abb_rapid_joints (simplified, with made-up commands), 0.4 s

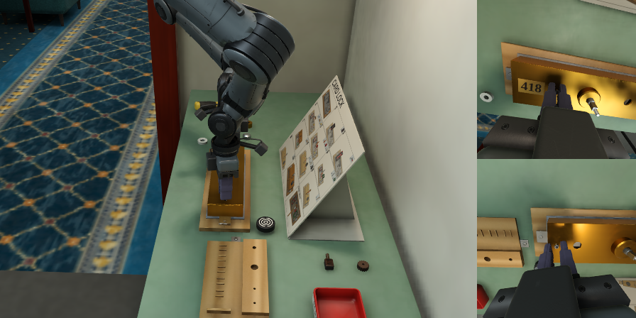R joints 58 14 -127 91 -45 -32 -28, 249 -83 84, 0 0 -100, -21 98 0, 16. L joints 3 25 -50 90 -48 -65 97, 259 115 77, 0 0 -100, 0 -100 0, 8. Torso joints 741. Base. Camera 288 -1109 849, -1 84 -54, 100 2 2
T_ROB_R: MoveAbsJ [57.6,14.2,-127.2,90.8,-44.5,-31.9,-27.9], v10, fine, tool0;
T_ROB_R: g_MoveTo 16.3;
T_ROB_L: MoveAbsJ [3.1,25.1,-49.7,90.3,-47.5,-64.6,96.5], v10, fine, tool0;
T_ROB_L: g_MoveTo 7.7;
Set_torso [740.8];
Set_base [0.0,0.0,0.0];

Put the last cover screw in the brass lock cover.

T_ROB_L: MoveAbsJ [3.3,25.2,-50.3,89.8,-46.6,-64.2,96.1], v10, fine, tool0;
T_ROB_L: g_MoveTo 0.0;
Set_base [0.1,0.0,0.0];
